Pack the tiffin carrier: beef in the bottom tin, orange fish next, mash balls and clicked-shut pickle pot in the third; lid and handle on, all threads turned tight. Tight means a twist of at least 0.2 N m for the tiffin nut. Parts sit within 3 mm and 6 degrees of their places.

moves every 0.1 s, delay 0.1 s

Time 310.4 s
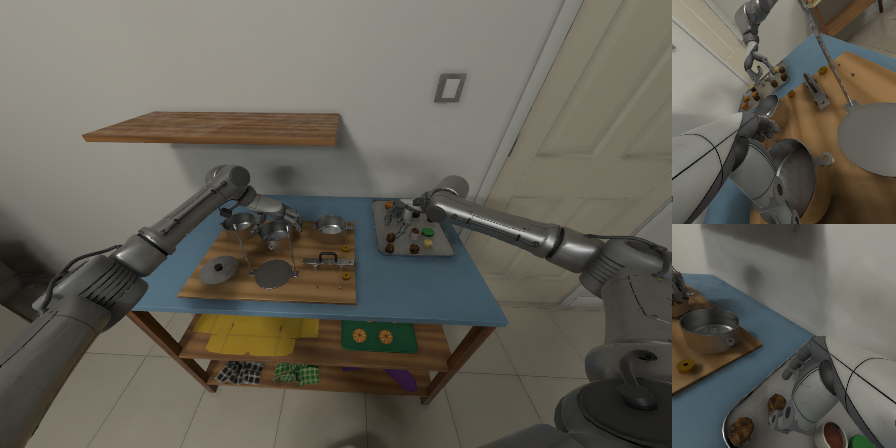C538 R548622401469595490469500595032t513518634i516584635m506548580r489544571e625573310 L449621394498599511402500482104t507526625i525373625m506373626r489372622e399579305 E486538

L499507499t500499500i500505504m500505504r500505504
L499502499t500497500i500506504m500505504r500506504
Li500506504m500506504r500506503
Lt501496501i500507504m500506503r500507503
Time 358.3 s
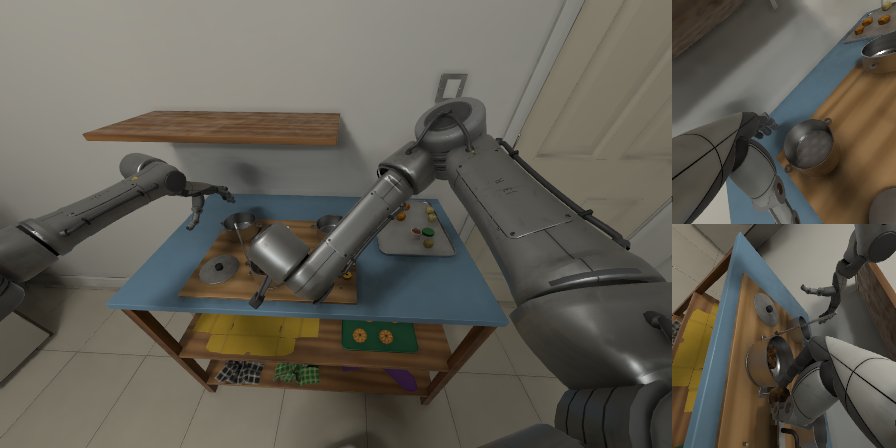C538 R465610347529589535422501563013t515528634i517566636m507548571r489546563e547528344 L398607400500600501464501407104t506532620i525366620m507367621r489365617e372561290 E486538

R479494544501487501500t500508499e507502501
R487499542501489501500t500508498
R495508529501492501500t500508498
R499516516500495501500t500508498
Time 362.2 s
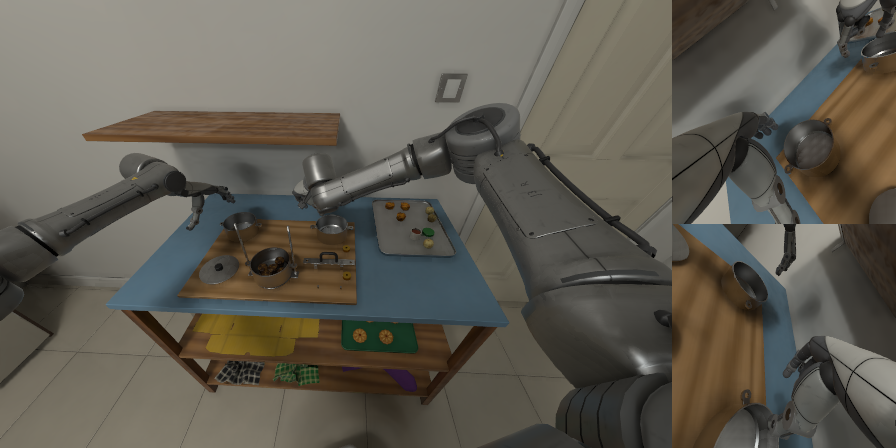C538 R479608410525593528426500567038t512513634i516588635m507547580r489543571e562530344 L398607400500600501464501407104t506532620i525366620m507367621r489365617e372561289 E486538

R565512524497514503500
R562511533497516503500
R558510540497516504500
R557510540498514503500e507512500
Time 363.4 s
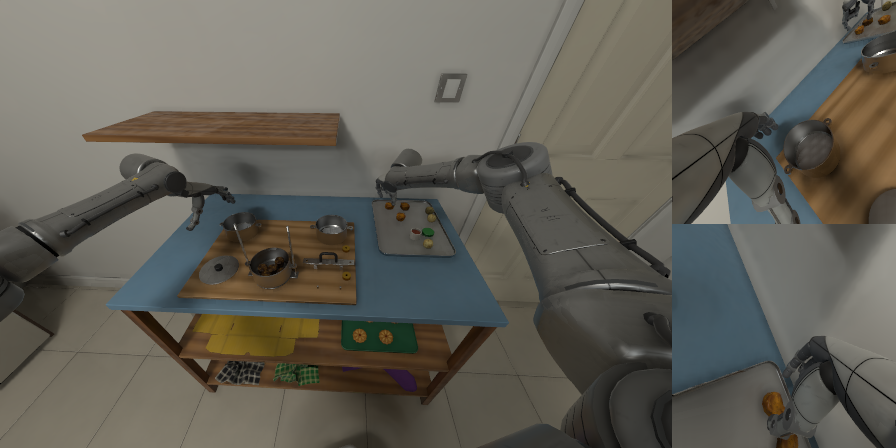C538 R552622450524596512453500588038t512513634i516588635m507547580r489543571e581545342 L398608400500600501464501407104t506532620i525366620m507367621r489365617e372561289 E486538

R507499502
hold
R498498498
R498499498501500500500
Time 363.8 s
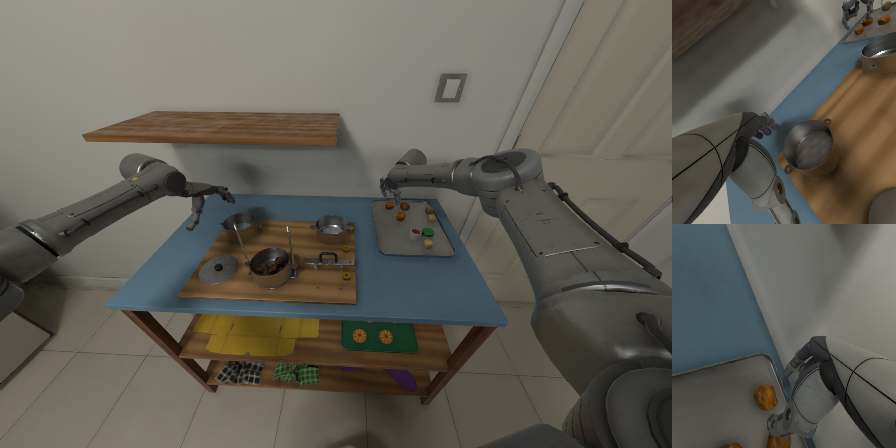C538 R557623453524596513453500588038t512513634i516588635m507547580r489543571e580547342 L398608400500600501464501407104t506532620i525366620m507367621r489365617e372561289 E486538

R499499498
hold
R500501497t500501500i500496500 L505499499
R499505497t501503500i500495500 L513499499500499500500
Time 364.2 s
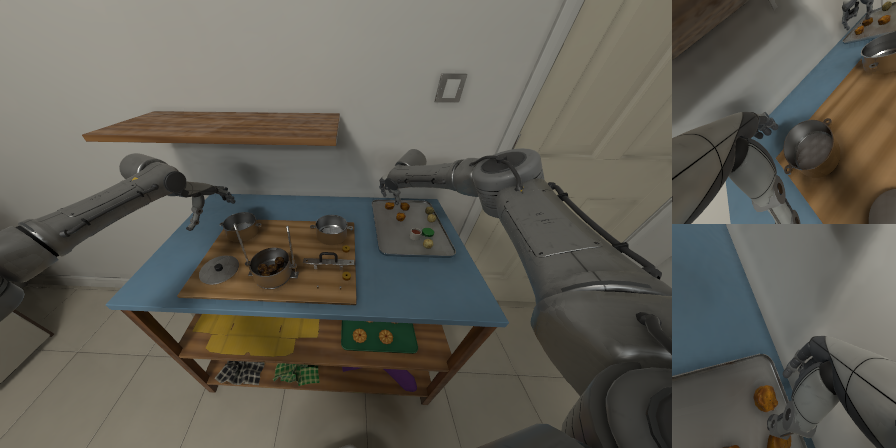C538 R557623453524596513453499588038t512513634i516588635m507547580r489543571e580548342 L398608400500600501464501407104t506532620i525366620m507367621r489365617e372561289 E486538

R498509497i500495500 L527500499500497500500
R498510498i500495500 L541500500500496500500
R499511498t500502500i500495500 L554500501500494500500
R500511497t500502500i500495500 L562500501500492500500
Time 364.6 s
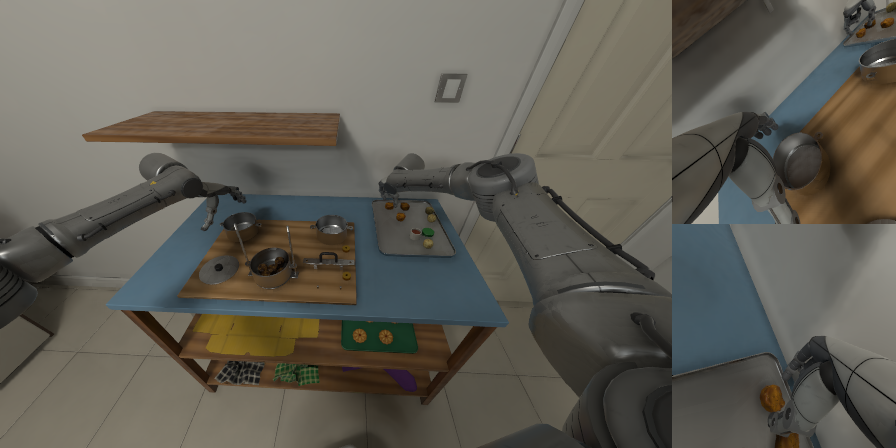C538 R556626453524596513453500588033t513516634i516582635m507547580r489543571e579550343 L408608400500600501467501405104t506532620i525366620m507367621r489365617e374562291 E486538

R501509497t501503500i500495500 L566500501500491500500e528505523
Rt501503500i500495500e491504503 L568501501500491500500
Rt501504500i500495500 L567500501500490500500
Rt501504500i500495500 L567501501500489500500
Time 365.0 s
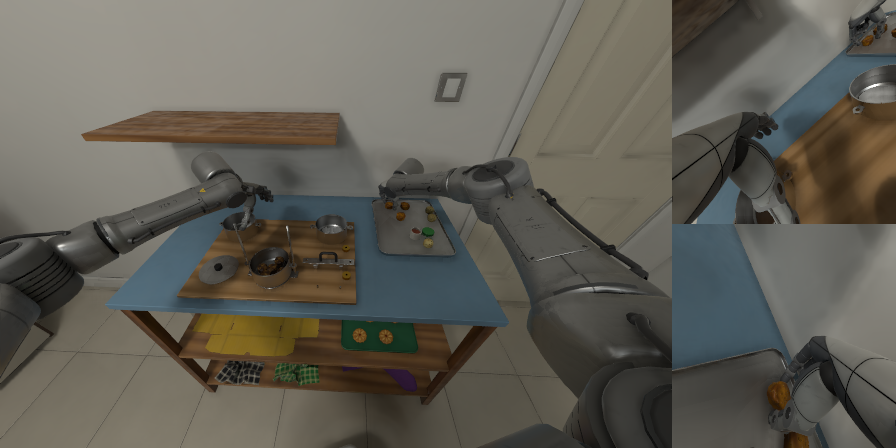C538 R556630453524596513453500588026t513519634i516575635m507547580r489543571e578552343 L438608401500600500481500402104t506532620i525366620m507367621r489365617e384564299 E486538

Rt501504500i500495500 L567500501500488500500
Rt501504500i500495500 L567500501500488500500
Rt501504500i500495500 L566501501500488500500e555500522
Rt500501500i500499499 L566502502501489500500
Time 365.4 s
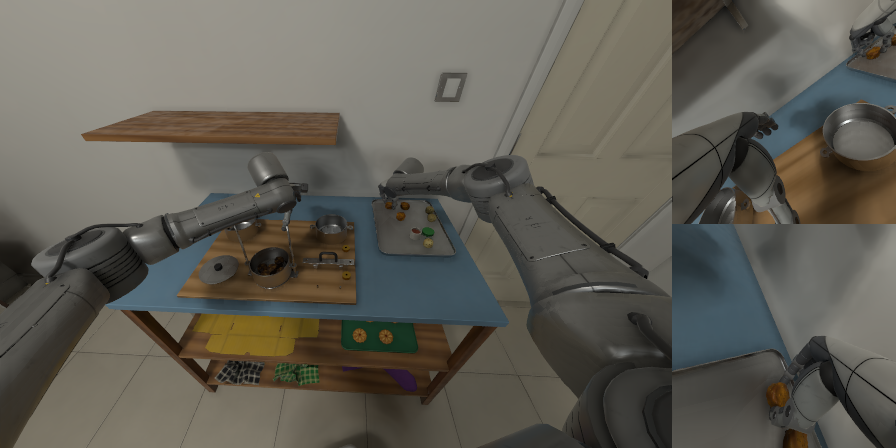C538 R556630453524596513453499588020t514523634i517571636m507547580r489543571e578551343 L466608402500600500499500400104t506532620i525366620m507367621r489365617e402567309 E486538

Rt500505499i500495498m500500498r500500499 L562505504501490500500
Rt500505499i501495498m500500496r500500497 L556510506500491500500
Rt500506499 L544511507500493500500
Rt500505499i501495499m500500497r500500497 L530509505501496500500
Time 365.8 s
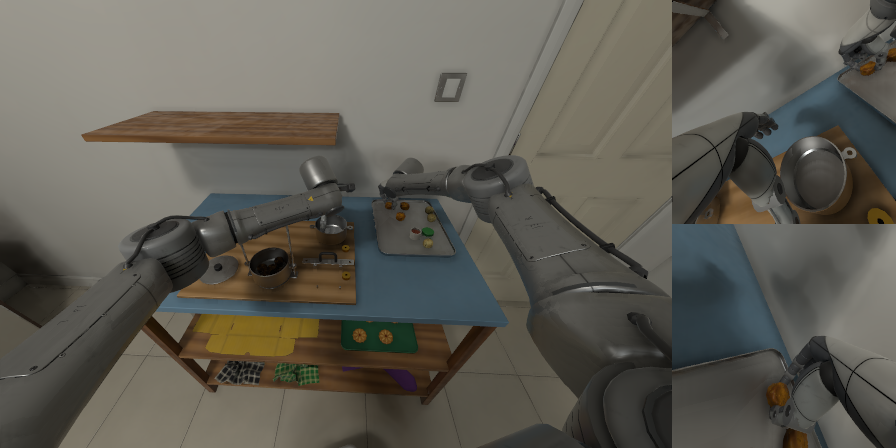C538 R556630453524596513453499588018t514524634i516570635m507547578r489543570e577551343 L488611404500600499512500401104t506532620i525366620m507367621r489365617e427567316 E486538

Rt500505499m500500497r500500497 L516505502501498500500
R498498497t500505499m500500497r500500497
Rt500505499m500500497r500501497
hold
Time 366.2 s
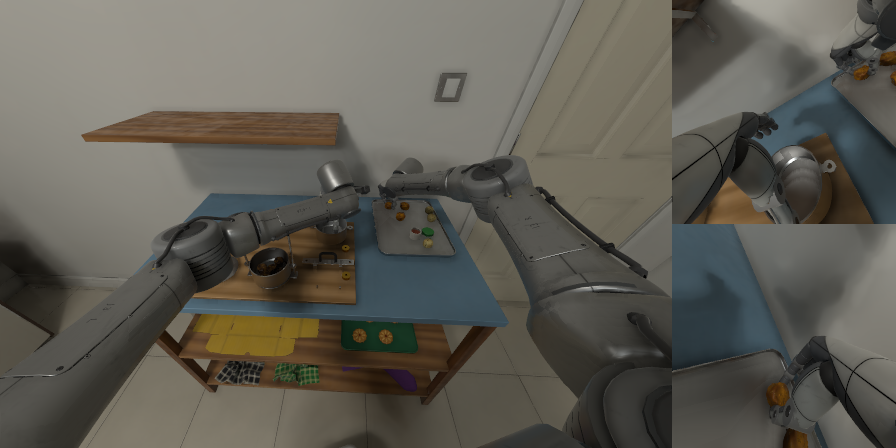C538 R556630453524596513453500588018t514524634i517569635m507547574r489543566e577551343 L497614406500600499516500401104t506532620i525366620m507367621r489365617e438568317 E486538

hold
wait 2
R499498496
R497497495 L497499499
hold
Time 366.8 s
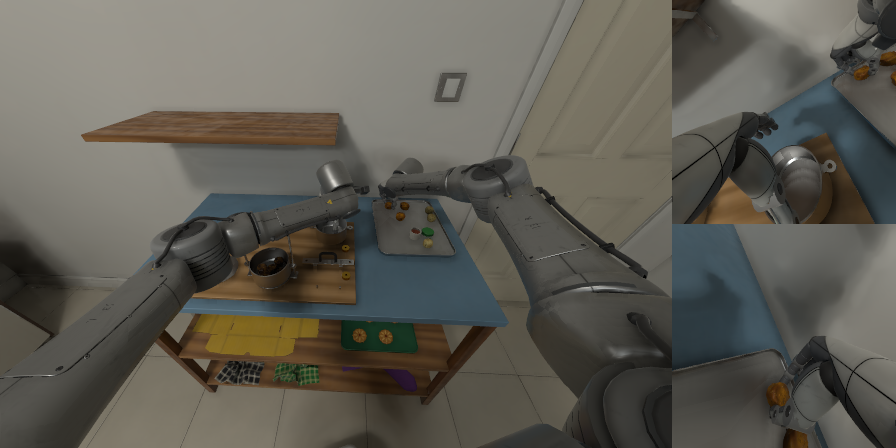C538 R556630453524596513453500588018t514524634i517570635m507547572r489544564e577551343 L497614406500600500516500401104t506532620i525366620m507367621r489365617e438568317 E486538

L498499498
hold
hold
L500508499t500500502i500503502m500501501r500502501
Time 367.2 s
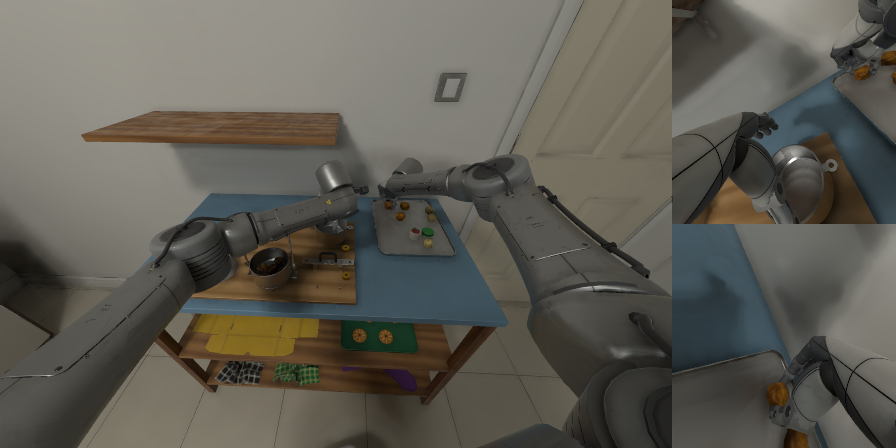C538 R555630452524596513453499588018t514524634i517570635m507547572r489544564e578550343 L497614406500600500516500401104t506532620i525366620m507367621r489365617e437568316 E486538

L500517499t500496506i500506505m500504504r500506504e505506498
L500522498t500495505
L499519498t501495503i500506504m500505504r500504504
L499512498t500496501i500507504m500505504r500504503
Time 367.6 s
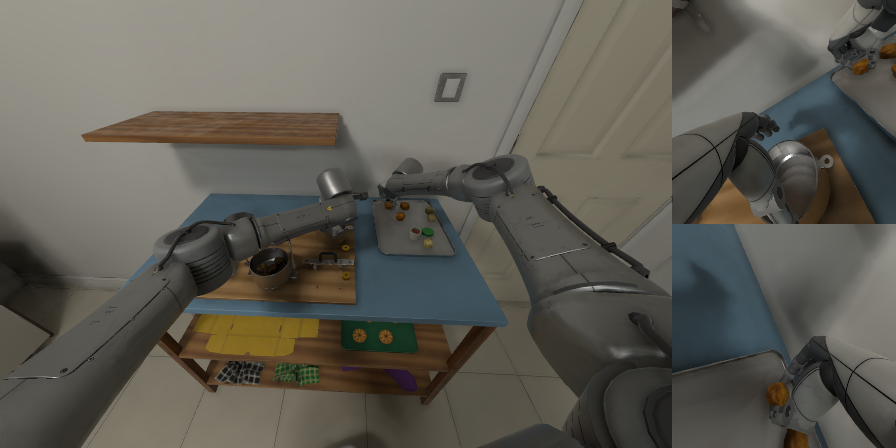C538 R555630452524596513453499588018t514524634i517570635m507547572r489544564e578551343 L497620406500600500516500401104t507528625i525371624m507370624r489370620e438570316 E486538

Li500506504m500505504r500504503
Lt500502499i500504503m500505503r500505504
Lt499506497i500504503m500506504r499504503
Lt499506497i500505503m500505503r499505503
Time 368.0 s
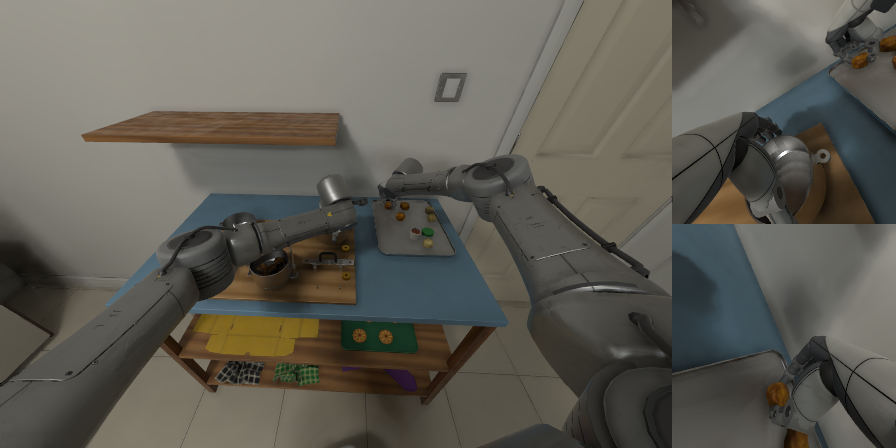C538 R555630452524596513453500588018t514524634i517570635m507547572r489544564e578551343 L497624406500600500516500401104t507525626i525378629m507375628r489375624e438572316 E486538

Li500505503m500505503r500505503
Li500505503m500505503r500505503
Li500505503m500505503r500504503
Li500506503m500505503r500505503
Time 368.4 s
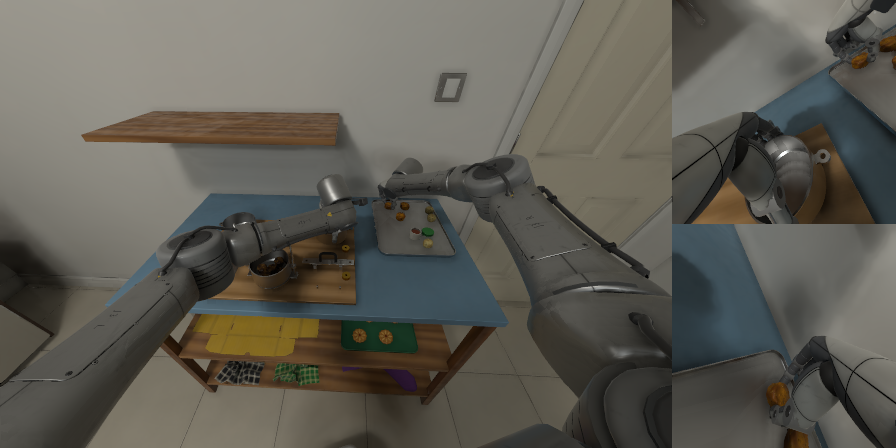C538 R555630452524596513453500588018t514524634i517570635m507547572r489544564e578551343 L497624406500600500516500401104t506531623i525383633m507382632r489381628e438572316 E486538

Li500506502m500505502r500505503
Li500501500m500505501r500506502
Lm500505500r500506501
Lm500505500r500505500
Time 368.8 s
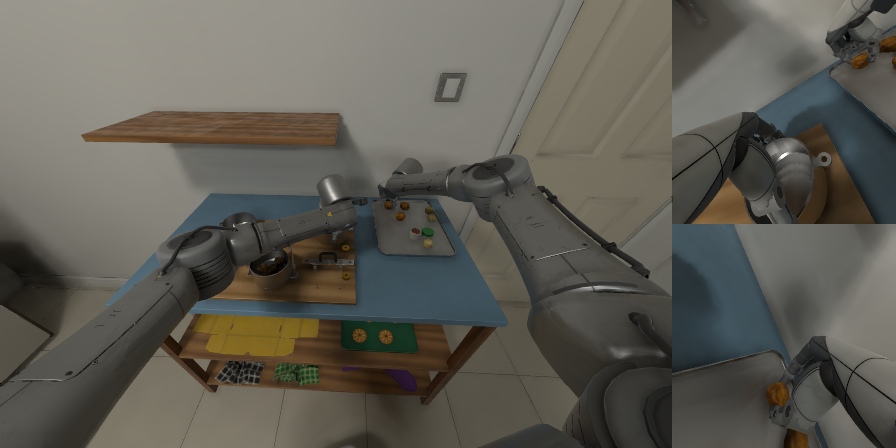C538 R555630452524596513453500588018t514524634i517570635m507547572r489544564e578551343 L497623406500600500516500401104t506531623i525389635m506388635r489387631e438572316 E486538

Li500498499m500505500r500504500
Lm500506500r500504500
L499496498m500505500r500504500
L499489498t499493503i500504501m500502500r500501500
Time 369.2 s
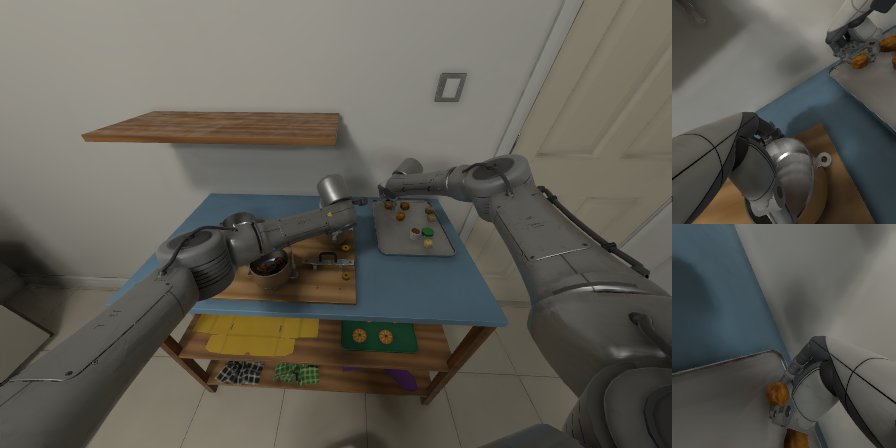C538 R555630452524596513453500588018t514524634i517570635m507547572r489544564e578551343 L497624406500600500516500401104t506531623i525386634m506393635r489392632e438572316 E486538

L498481498t499482508i499511503m500504500
L494475495t499471511i499518504m500508500r500500499
L487472490t499472508i499517504m500510500r500503500
L475468482t498478505i499512503
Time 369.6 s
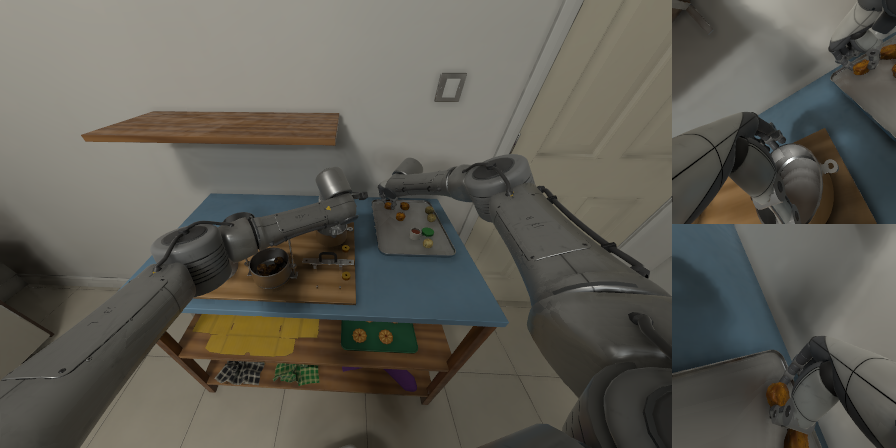C538 R555630452524596513453499588018t514524634i517570635m507547572r489544564e578551343 L496617405500600500516500401102t508516630i524396637m506398635r489394631e436570316 E486538

L464465475t497486501i500507501m500504500r500503500e454489496
L458463472t496530489i501486497m500501500r500501500e451487494
L471475481t496531489i501486496m500504500r500504500e469490495
L489489492t497522492i501489497m500505500r500505500
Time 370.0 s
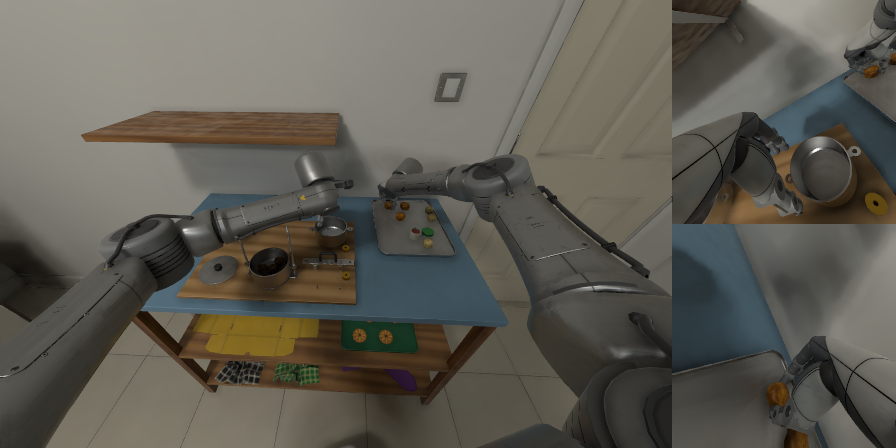C538 R555630452524596513453500588018t514524634i517570635m507547572r489544564e578550343 L483603397500600501516501401077t510500635i524406639m506407635r489398631e418565315 E486538

Lt500499499i500499499m500505500r500505500
Lt500497500i500503499m500505500r500505500
Lt500497501i500504500m500505500r500505500
Lt500497502i500504500m500505500r500505500
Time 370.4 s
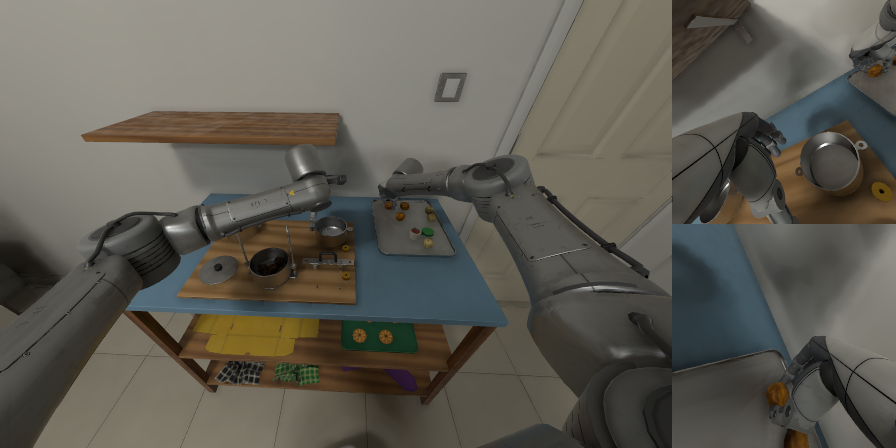C538 R556630452524596513453500588018t514524634i517570635m507547572r489544564e578551343 L481601395500600500516500401099t508519628i525396636m506412635r489404631e415564314 E486538

Lt500495503i500505500m500505500r500505500
Lt501494503m500505500r500505500
R500499497 Lt501494503i500504500m500505500r500505500
Lt501495503i500505500m500505500r500505500
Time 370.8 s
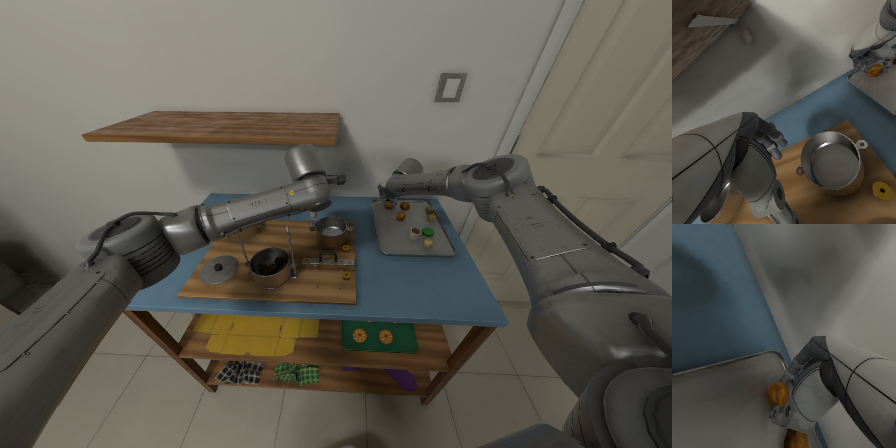C538 R556630452524596513453499588018t514524634i517570635m507547572r489544564e578551343 L481601395500600500516500401088t508515631i525402635m506419635r489410631e415564314 E486538

Lt501495502i500505500m500505500r500505500
Lt501495501i500505500m500505500r500505500
Lt501495501i500505500m500505500r500505500
Lt501496500i500505500m500505500r500505500
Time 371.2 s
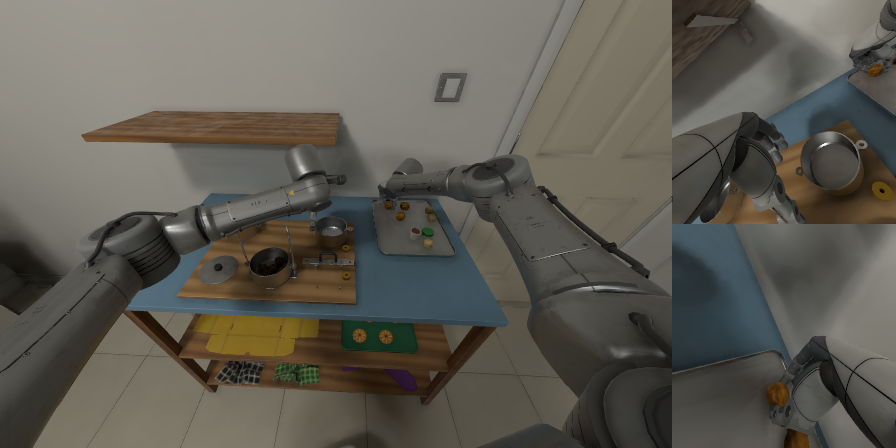C538 R556630452524596513453500588018t514524634i517570635m507547572r489544564e578551343 L481601395500600500516500401077t509509633i525407635m506424635r489416631e415564314 E486538

Lt501495500i500505500m500505500r500505500
Lt501495500i500505500m500505500r500505500
Lt501495500i500505500m500505500r500505500
Lt501495500i500505500m500505500r500505500
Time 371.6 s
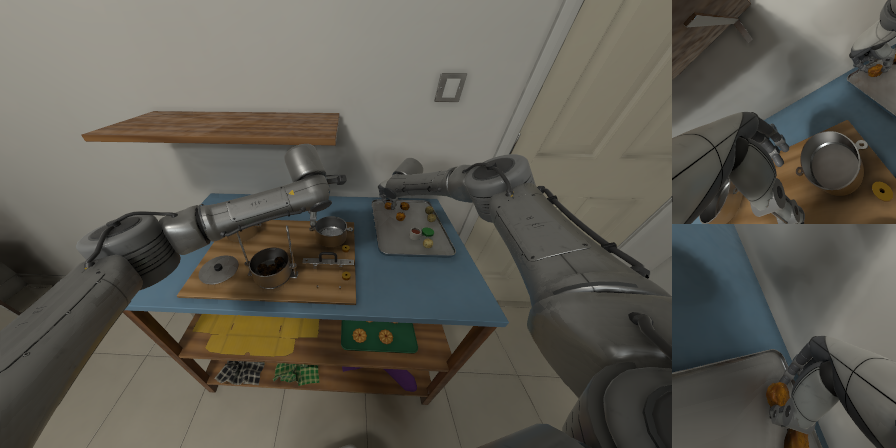C538 R556630452524596513453500588018t514524634i517570635m507547572r489544564e578551343 L481601395500600500516500401063t510502634i525414635m506431635r489423631e415564314 E486538

Lt501495500i500505500m500505500r500505500
Lt501494500i500505500m500505500r500505500
Lt501493500i500505500m500505500r500505500
Lt501493500i500505500m500505500r500505500
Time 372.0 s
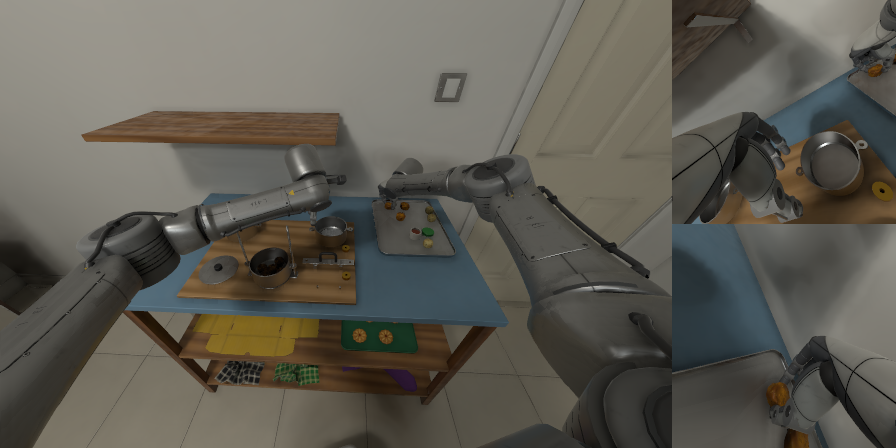C538 R556630452524596513453500588018t514524634i517570635m507547572r489544564e578551343 L481601395500600500516500401050t511495634i525420635m506437635r489429631e415564314 E486538

Lt501492500i500505500m500505500r500505500
Lt501491500i500505500m500505500r500505500
Lt501491500i500505500r500505500
Lt501492500i500505500r500505500
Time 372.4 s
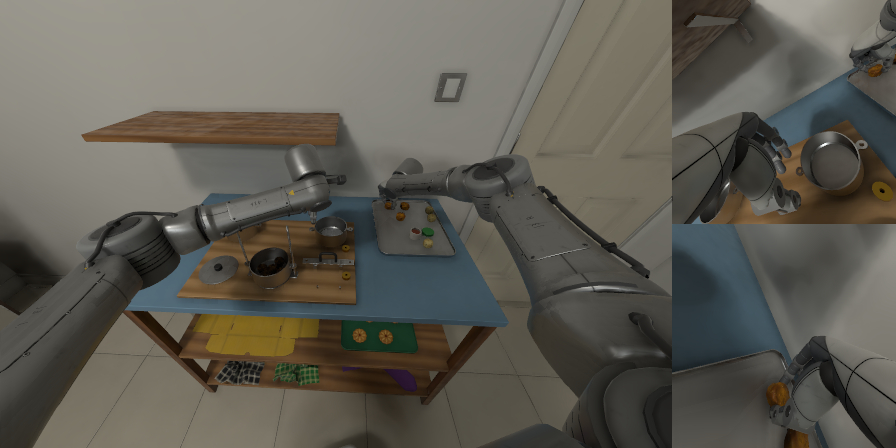C538 R556630452524596513453500588018t514524634i517570635m507547572r489544564e578551343 L481601395500600500516500401035t513486634i525427635m506444636r489435631e415564314 E486538

Lt501493500i500505500r500505500
Lt501493500i500505500r500505500
Lt501493500i500505500r500505500
Lt501493500i500505500
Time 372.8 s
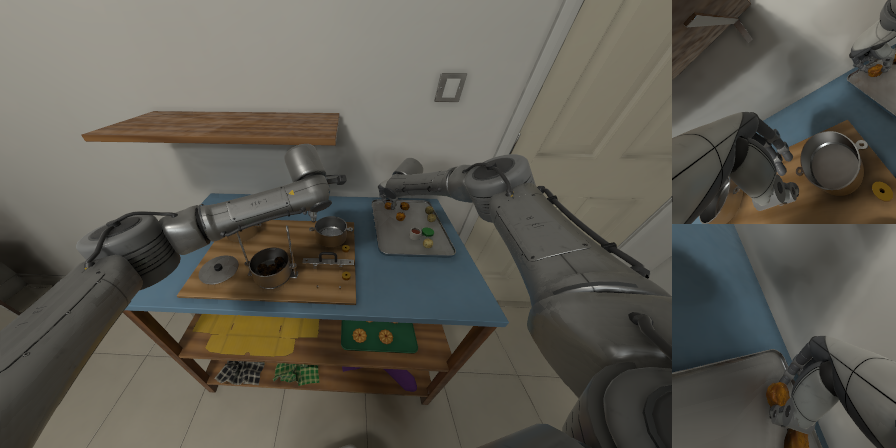C538 R556630452524596513453500588018t514524634i517570635m507547572r489544564e578551343 L481601395500600500516500401021t514477634i525433636m506445635r489441631e415564314 E486538

Lt501494500i500506500
Lt501494500i500506500
Lt501494501i500506500
Lt501495501i500506500
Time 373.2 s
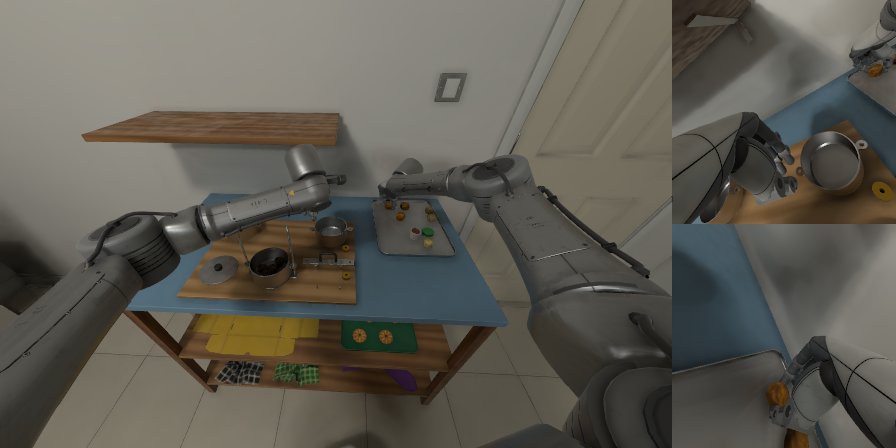C538 R556630452524596513453500588018t514524634i517570635m507547572r489544564e578551343 L481601395500600500516500401010t515469634i525440636m506445635r489445631e415564314 E486538

Lt501494500
L502501500t500498500i500492500m500490500r500491500
L506504502500501500500t500503500i500487501m500486500r500492499
L513510505500502500500t499508500i500484500m500484500r500488500
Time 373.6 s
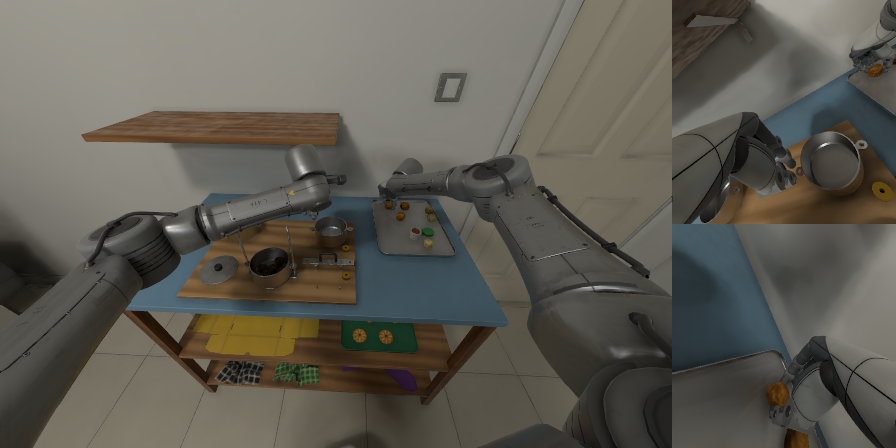C538 R556630452524596513453500588018t514524634i517570635m507547572r489544564e578551343 L481601395500600500516500401003t516463635i525444636m506444635r489443631e416564314 E486538

L519516508500503500500t498510499i500487499m500487500r500487500
L524521511501503500500t498511499i500488499m500488500r500486500
L526522512501504499500t498511500i500489500m500489500r500485500
L523519510t498511500i500489500m500489500r500487500
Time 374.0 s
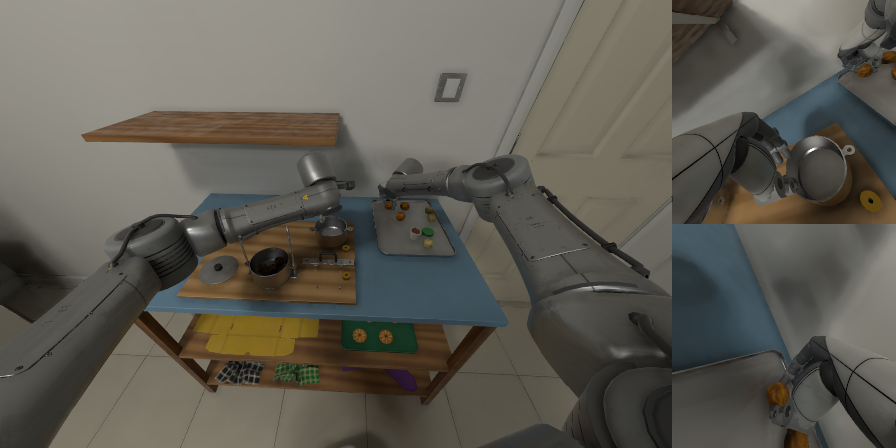C538 R556630452524596513453499588018t514524634i517570635m507547572r489544564e578551343 L489608399500600499512500401031t515473634i525425635m506425635r489427631e424566316 E486538

L516513506501502500500t498511500i500489500m500489500r500488500
L509506503501501500500t498511500i500489500m500489500r500489500
Lt498512500i500489500m500489500r500489500
L500500499t498512500i500489500m500489500r500489500
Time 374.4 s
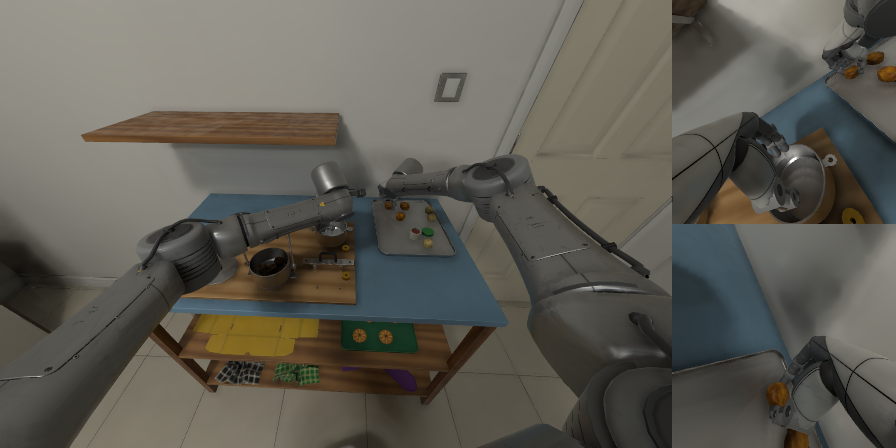C538 R555630452524596513453499588018t514524634i517570635m507547572r489544564e578551343 L496614403500600500509500400059t512486634i525411636m506411635r489411631e432569316 E486538

Lt498511500i500489500m500489500r500489500
Lt498511500i500489500m500489500r500489500
Lt498511500i500490500m500489500r500490500
Lt498510498i500490498m500489499r500490499
